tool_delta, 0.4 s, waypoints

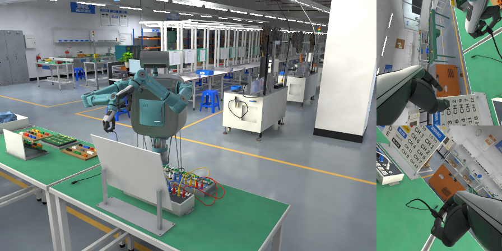R -490 580 1792, 0 100 0, -44 0 -90, 0, tips 18 36 105, 19 56 107, 6 45 63. L -355 389 1616, 11 82 -56, 98 0 19, 14, tips 15 -26 125, 15 -67 126, 6 -43 74. Base. Camera 832, 0 28 96, 100 -1 0

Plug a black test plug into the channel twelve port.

R482537413491499504500t503515492i503485490m500500500 L500500500500500500499t500500500i500499500m500500500 B500500500
